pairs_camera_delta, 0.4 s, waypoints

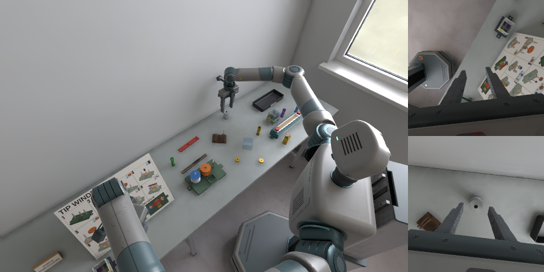R 151 -185 1427, 1 63 77, 81 -46 37, 64. L -231 313 737, 1 64 77, -98 -15 14, 50. Base. Camera 1077, -1 -63 -77

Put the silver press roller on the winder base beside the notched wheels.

R: position x=+0 y=+32 z=+37 | L: position x=+0 y=+0 z=+0 | base forward=+0 left=+0 turn_left=+0.0
